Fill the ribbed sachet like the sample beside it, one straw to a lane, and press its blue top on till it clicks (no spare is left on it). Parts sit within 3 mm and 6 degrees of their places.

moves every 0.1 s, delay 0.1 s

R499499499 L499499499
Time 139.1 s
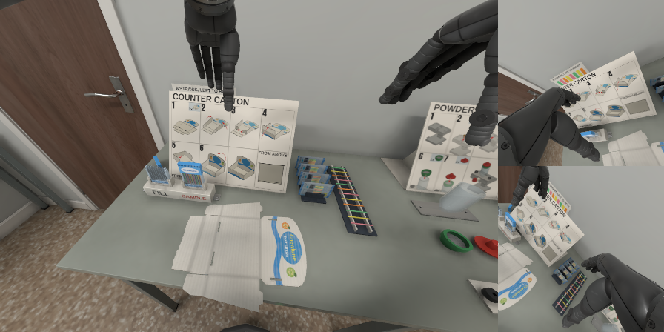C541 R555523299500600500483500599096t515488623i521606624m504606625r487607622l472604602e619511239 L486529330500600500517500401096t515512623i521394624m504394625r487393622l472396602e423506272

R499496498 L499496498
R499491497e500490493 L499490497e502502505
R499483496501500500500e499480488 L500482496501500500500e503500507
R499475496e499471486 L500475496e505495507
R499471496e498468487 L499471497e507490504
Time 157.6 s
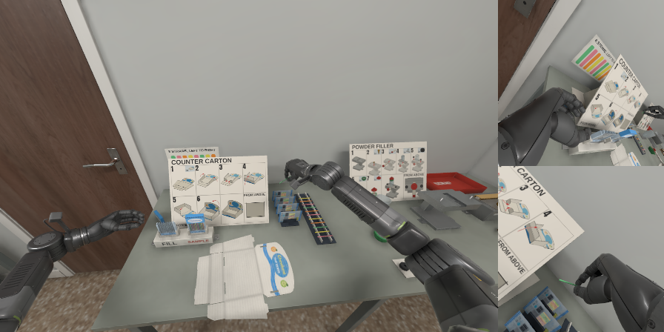C533 R541611392491590544462456582000t515540625i517555626m506543569r490541560l478540555e601597291 L394629350598518510513486402030t515476625i521431626m504431625r488430622l473428609e383609252

R446487472512491491500
R446489473511491491500e481509509
R446490473511491491500
R447491474511491491500
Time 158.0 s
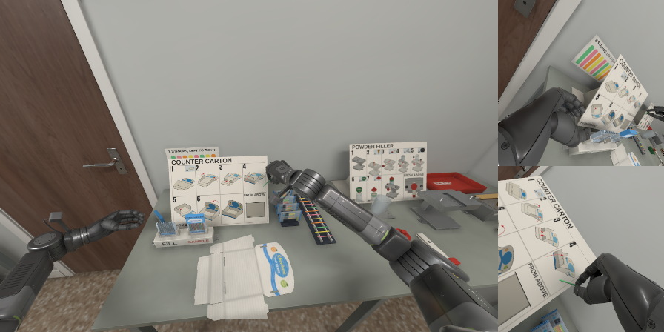C533 R518605382496581558445450567000t515540625i517555626m506543569r490541560l478540555e595601293 L394630350598518510513486402030t515476625i521431626m504431625r488430622l473428609e383609252

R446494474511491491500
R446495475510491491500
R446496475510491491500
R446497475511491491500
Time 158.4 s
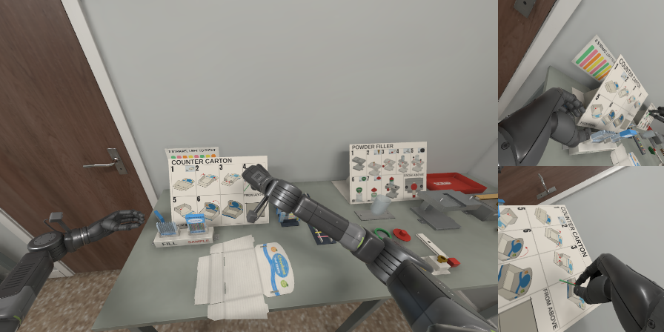C533 R497603373498573568432449552000t515540625i517555626m506543569r490541560l478540555e585605298 L394630350598518510513486402030t515476625i521431626m504431625r488430622l473428609e383609252

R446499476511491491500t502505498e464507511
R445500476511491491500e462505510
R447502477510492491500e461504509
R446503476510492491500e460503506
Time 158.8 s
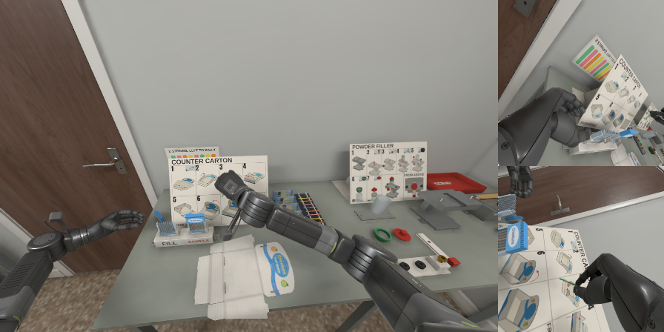C533 R476602364498563578420452537000t516540624i517555626m506543569r490541560l478540555e571608302 L394629350598518510513486402030t515476625i521431626m504431625r488430622l473428609e383609252

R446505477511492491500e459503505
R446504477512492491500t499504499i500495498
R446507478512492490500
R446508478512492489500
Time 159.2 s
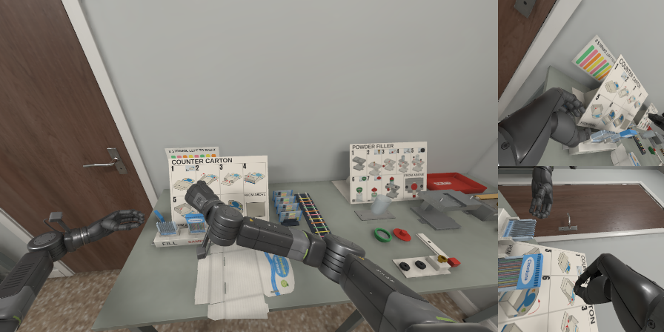C533 R455604356497551586411459522000t516542624i517553626m506543569r490541560l478540555e555609304 L394629350598518510513486402030t515476625i521431626m504431625r488430622l473428609e384609252

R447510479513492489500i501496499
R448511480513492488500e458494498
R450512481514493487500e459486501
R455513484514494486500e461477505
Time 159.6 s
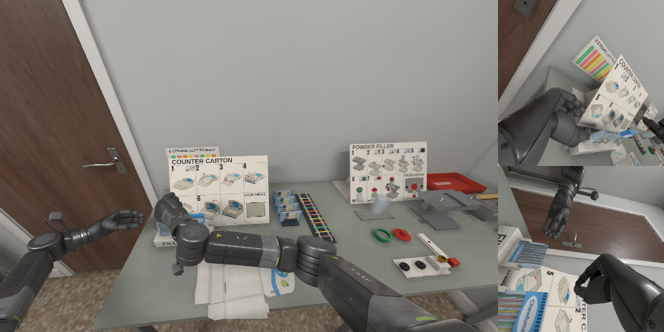C533 R434608349495537593404471507000t516542624i517553626m506543569r490541560l478540555e539609303 L394629350598518510513486402030t515476625i521431626m504431625r488430622l473428609e384609252

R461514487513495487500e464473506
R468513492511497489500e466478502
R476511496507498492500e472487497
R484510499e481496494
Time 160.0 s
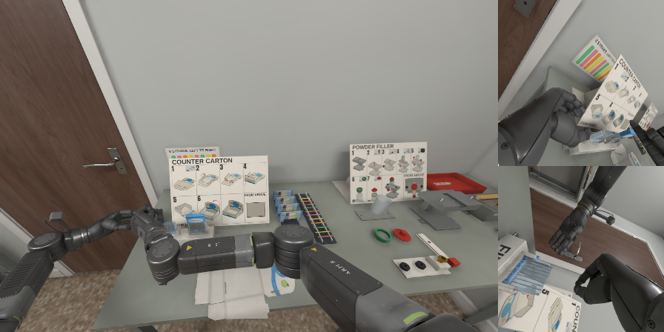C533 R419613346495522598401487498000t516542624i517553626m506543569r490541560l478540555e525600305 L394629350598518510513486402030t515476625i521431626m504431625r488430622l473428609e384609252

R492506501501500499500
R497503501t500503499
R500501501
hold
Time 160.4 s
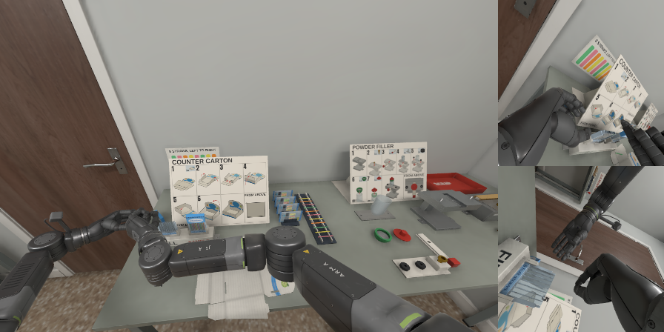C533 R415615346496520598401490498000t516542624i517553626m506543569r490541560l478540555e520599303 L394630350598518510513486402030t515476625i521431626m504431625r488430622l473428609e384609252

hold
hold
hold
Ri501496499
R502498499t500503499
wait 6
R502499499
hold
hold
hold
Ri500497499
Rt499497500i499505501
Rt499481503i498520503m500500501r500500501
